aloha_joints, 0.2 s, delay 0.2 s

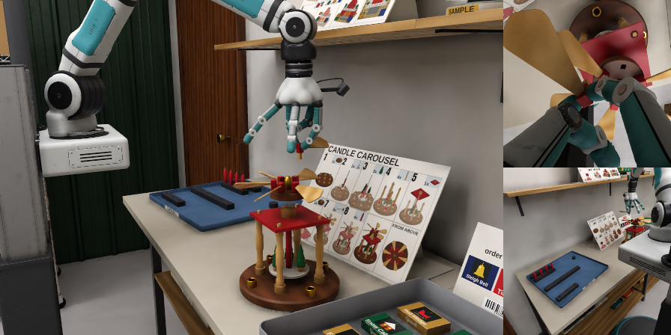R joints 40 27 91 2 62 123, 503 -361 328, 2 3 -100, -96 -27 -3, 158, tips 0 28 98, 11 -3 146, 69 94 130, -69 95 129, -13 -3 147. Torso joints 816. Base. Camera -14 -1262 506, 39 89 -22, 91 -41 -2
[0.701, 0.476, 1.592, 0.043, 1.074, 2.144, 1.00, 0.000, 0.028, 0.098, 0.011, -0.003, 0.146, 0.069, 0.094, 0.130, -0.069, 0.095, 0.129, -0.013, -0.003, 0.147, 0.816, 0.000, 0.000, 0.000]

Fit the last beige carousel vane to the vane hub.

[0.759, 0.512, 1.591, 0.011, 1.064, 2.691, 1.00, 0.000, 0.028, 0.099, 0.005, -0.002, 0.143, 0.068, 0.095, 0.129, -0.068, 0.095, 0.130, -0.007, -0.002, 0.144, 0.816, 0.000, 0.000, 0.000]
